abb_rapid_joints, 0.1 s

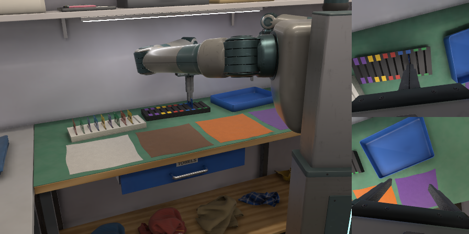R joints 91 8 -83 74 -91 97 -114, 669 29 160, 0 0 -100, 0 -100 0, 128. L joints 79 50 -77 83 82 -93 52, 674 395 67, -1 0 -100, 34 -94 0, 0. Torso joints 653. Base. Camera -877 389 534, 94 5 -34, 4 -100 -4
T_ROB_R: MoveAbsJ [90.9,7.8,-82.6,74.0,-91.3,97.4,-113.8], vmax, fine, tool0;
T_ROB_R: g_MoveTo 128.0;
T_ROB_L: MoveAbsJ [78.8,49.5,-77.4,82.6,82.3,-93.1,51.7], vmax, fine, tool0;
T_ROB_L: g_MoveTo 0.5;
Set_torso [652.6];
Set_base [0.0,0.0,0.0];

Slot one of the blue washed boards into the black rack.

T_ROB_L: MoveAbsJ [78.6,49.5,-77.5,82.5,82.2,-92.8,51.6], vmax, fine, tool0;
T_ROB_L: g_MoveTo 0.0;
